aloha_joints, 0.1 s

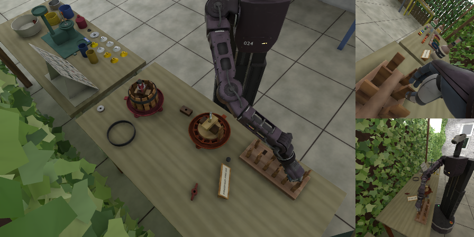R joints 61 -5 -93 48 61 -35 11, 543 164 114, 0 0 -100, 64 77 -1, 17, tips 12 24 105, 20 55 106, 5 54 106, -8 34 55, -18 33 50. Torso joints 808. Base. Camera 916 -205 1082, -54 -10 -83, -9 99 -7
[1.061, -0.085, -1.618, 0.831, 1.057, -0.605, 0.196, 0.21, 0.012, 0.024, 0.105, 0.020, 0.055, 0.106, 0.005, 0.054, 0.106, -0.008, 0.034, 0.055, -0.018, 0.033, 0.050, 0.808, 0.000, 0.000, 0.000]

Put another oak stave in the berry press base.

[1.048, -0.092, -1.620, 0.809, 1.051, -0.587, 0.185, 0.22, 0.012, 0.025, 0.105, 0.020, 0.055, 0.106, 0.005, 0.054, 0.106, -0.008, 0.034, 0.055, -0.018, 0.033, 0.050, 0.808, 0.000, 0.000, 0.000]
